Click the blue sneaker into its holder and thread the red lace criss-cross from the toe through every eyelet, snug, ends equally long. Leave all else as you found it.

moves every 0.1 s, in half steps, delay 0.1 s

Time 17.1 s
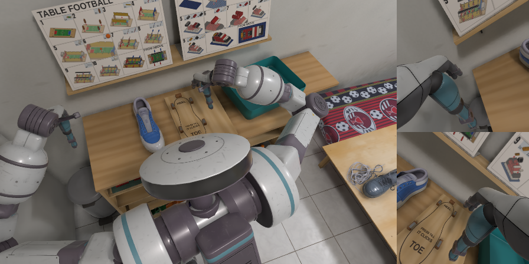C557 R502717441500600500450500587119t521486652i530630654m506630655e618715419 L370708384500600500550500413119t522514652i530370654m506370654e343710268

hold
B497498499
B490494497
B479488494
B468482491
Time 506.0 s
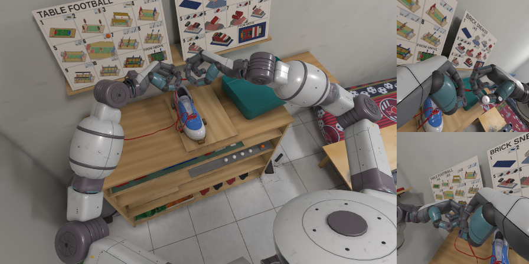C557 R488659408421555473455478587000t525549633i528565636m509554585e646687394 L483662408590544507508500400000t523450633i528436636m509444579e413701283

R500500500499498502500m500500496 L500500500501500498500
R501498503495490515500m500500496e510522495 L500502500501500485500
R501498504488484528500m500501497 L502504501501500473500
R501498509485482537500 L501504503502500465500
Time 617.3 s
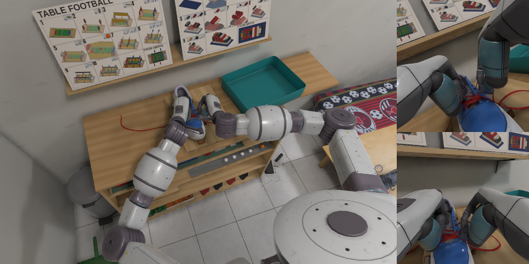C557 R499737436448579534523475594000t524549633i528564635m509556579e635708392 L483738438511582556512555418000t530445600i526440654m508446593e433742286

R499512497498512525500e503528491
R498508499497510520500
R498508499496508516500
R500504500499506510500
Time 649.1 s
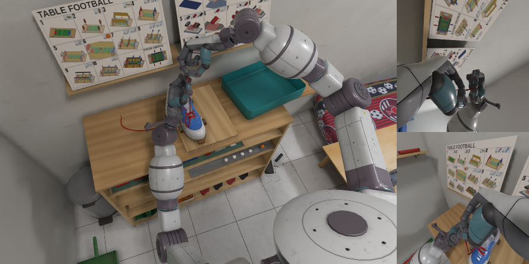C557 R488659412462579451421500561000t525549634i528565636m509556579e628670397 L489665411562422499514512402000t524452634i528436636m509446588e473774290

Lm500500496
Lm500500496
Lm500500496
Lm500500496
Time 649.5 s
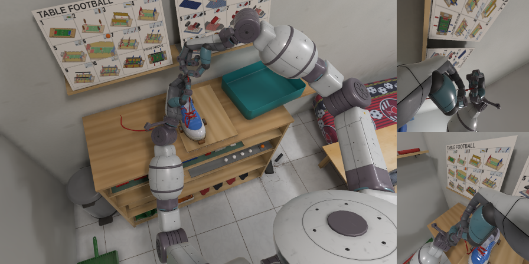C557 R488659412462579451421500561000t525549634i528565636m509556579e628670397 L489666411562422499514512402000t524452634i528436636m509446583e473774290

Lt501491496i502508495m500499497
Lt501489495i502510494
Lm500498499
hold
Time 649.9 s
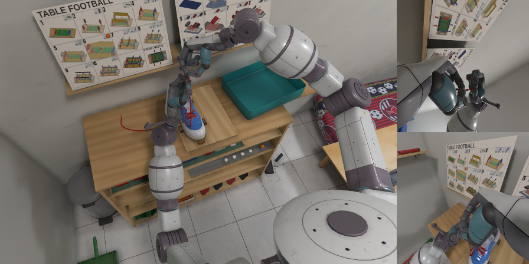C557 R488659412462579451421500561000t525549634i528565636m509556579e628670397 L489666411562422499514512402000t524451633i528436636m509445579e473774290

hold
hold
hold
hold
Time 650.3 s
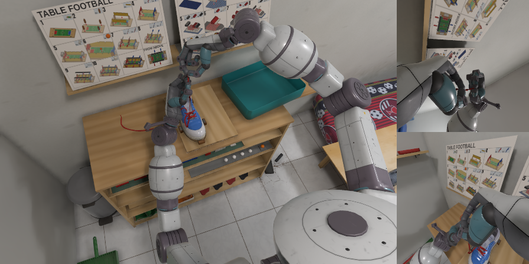C557 R488659412462579451421500561000t525549634i528565636m509556579e628670397 L489666411562422499514512402000t524451633i528436636m509444579e473774290

hold
hold
hold
hold
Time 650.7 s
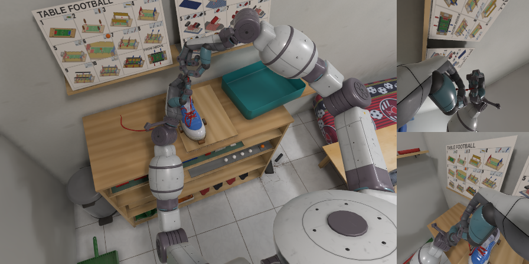C557 R488659412462579451421500561000t525549634i528565636m509556579e628670397 L489666411562422499514512402000t524451633i528436636m509444579e473774290

hold
hold
hold
hold
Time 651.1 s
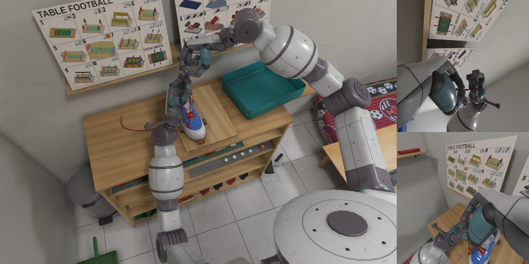C557 R488659412462579451421500561000t525549634i528565636m509556579e628670397 L489666411562422499514512402000t524451633i528436636m509444579e473774290

R501500496505506491500 L494494498495498520500
R504498495511512483500t500506497 L489490496491498542500t501489494i502511493
R501492490514514479500i501494496 L481484489490498552500t502489494e343408465
R500492487514516479500t500507496i501493496 L483488489488498551500
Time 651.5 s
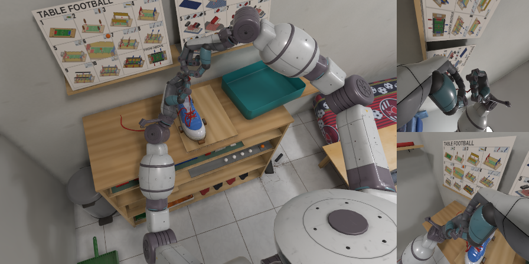C557 R489659412466583457425503566000t525549634i528565636m509556579e628666396 L489665411575434503513511401000t525451633i530436636m509444579e461768288

R503492491512518479500t501508495i502492495 L484486492486496552500
R505494493512518479500t500507496i501493496m500500499 L487486495487496553500
R502496494510518478500t500506497i501494497e487444489 L485486495487496553500
R499496491509518480500t500507496i501493496 L485486495487496553500
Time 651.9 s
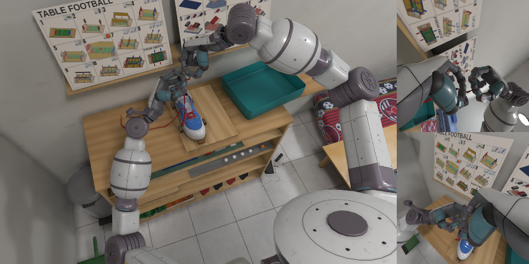C557 R490658411474591468434508575000t525549634i528565636m509556579e626656395 L487663409593465509512507401000t526451634i532436636m509444579e434747281

R499496491510518478500t501508496i502492495 L484484492487496553500
R497498490508518477500t501510495i502491494 L486484493487498553500e435378485
R496500494506518477500t501508496i502492495 L486484493486498552500
R494502494506516479500t500509495i501491494 L487484495487496548500
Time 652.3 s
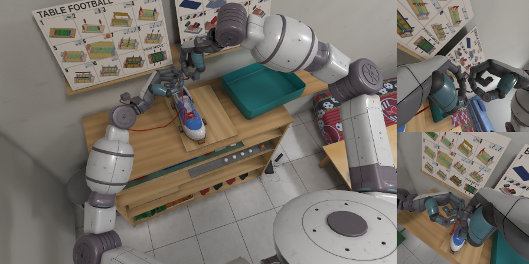C557 R490657409485596476446513583000t525550634i528565636m509556578e621645393 L485662408599502512512502401000t526451634i532436636m509444579e418723278

R497502497505510487500t500508496i501492495 L490490499493496531500
R499500497t501509495i502491495
Rt500506497i501494497 L500502500
Rt500505497
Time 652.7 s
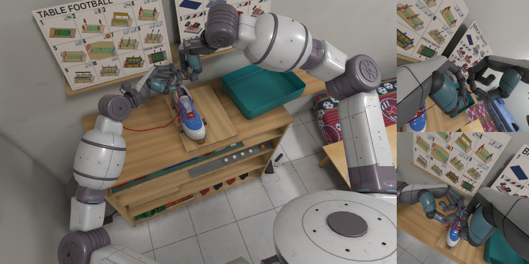C557 R490657408491597479453515587000t525550634i528565636m509556578e616640391 L483661408597520513513500401000t526451633i532436636m509444579e413709277

hold
hold
R499500497
R496500499
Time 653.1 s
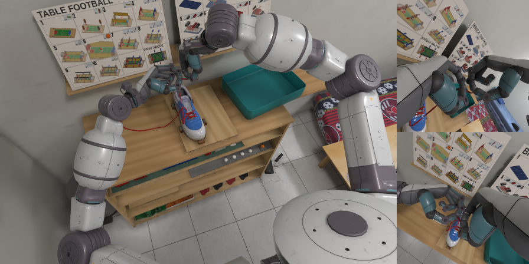C557 R490657408491597479453515587000t525549634i528565636m509556578e616640391 L483661408597521513513500401000t526451633i532436636m509444579e413709277

hold
L498500499
hold
hold
